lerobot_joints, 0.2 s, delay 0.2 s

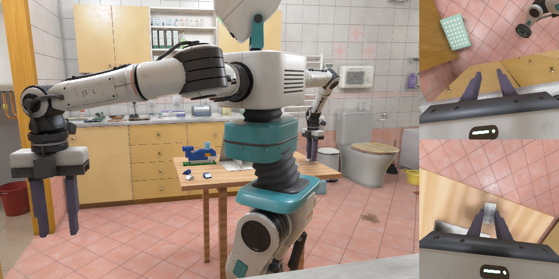R joints 78 107 -127 63 -59 50 66, 94 -747 30, 0 0 -100, -85 53 0, 30. L joints 82 121 -92 96 93 -80 -71, 169 661 182, 0 0 -100, -71 -70 0, 46. Torso joints 385. Base. Camera -417 938 475, 58 -79 -19, -81 -59 -1
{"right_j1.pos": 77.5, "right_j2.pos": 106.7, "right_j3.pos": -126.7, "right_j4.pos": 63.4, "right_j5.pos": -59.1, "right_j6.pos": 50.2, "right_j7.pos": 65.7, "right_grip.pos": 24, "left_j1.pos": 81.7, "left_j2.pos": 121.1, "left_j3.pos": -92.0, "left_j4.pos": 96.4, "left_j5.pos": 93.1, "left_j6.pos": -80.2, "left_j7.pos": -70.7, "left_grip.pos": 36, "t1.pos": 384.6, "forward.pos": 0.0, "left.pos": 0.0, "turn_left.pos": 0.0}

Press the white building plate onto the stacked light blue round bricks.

{"right_j1.pos": 75.8, "right_j2.pos": 107.1, "right_j3.pos": -109.3, "right_j4.pos": 57.9, "right_j5.pos": -67.1, "right_j6.pos": 65.4, "right_j7.pos": 67.6, "right_grip.pos": 0, "left_j1.pos": 81.7, "left_j2.pos": 121.0, "left_j3.pos": -92.4, "left_j4.pos": 96.3, "left_j5.pos": 93.1, "left_j6.pos": -79.9, "left_j7.pos": -70.6, "left_grip.pos": 36, "t1.pos": 386.5, "forward.pos": 0.0, "left.pos": 0.0, "turn_left.pos": 0.0}
